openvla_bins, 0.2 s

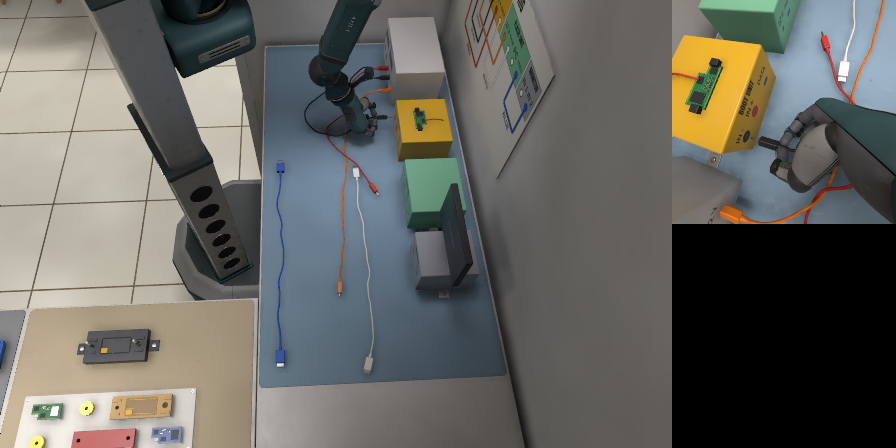R 107 -288 1329, 57 -20 80, 3 97 22, 0, tips 18 37 106, 19 57 109, 7 45 63. Base. Camera 1076, 1 -47 -88

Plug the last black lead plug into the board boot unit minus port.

131 127 129 130 130 129 0 128 128 128 128 128 128 128 128 128 128 128 128
